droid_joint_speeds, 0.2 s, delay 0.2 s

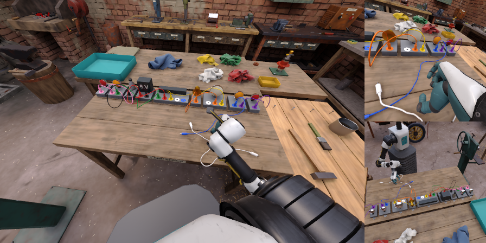R joints -11 31 137 -6 -90 85, 382 -363 877, 36 12 -92, 45 -89 6, 28, tips 16 17 106, 16 77 107, 6 43 75, -10 41 66, -21 39 59. Torso joints 297. Base. Camera 98 -35 1391, 57 -27 -77, -39 -92 3

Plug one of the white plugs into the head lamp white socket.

[0.51, -0.57, -0.46, -0.62, -0.10, 0.17, 0.71, 0.000, 0.000, 0.000, 0.000, 0.000, 0.000, 0.000, 0.000, 0.000, 0.000, 0.000, 0.000, 0.000, 0.000, 0.000, 0.000, 0.000, 0.000, 0.00]
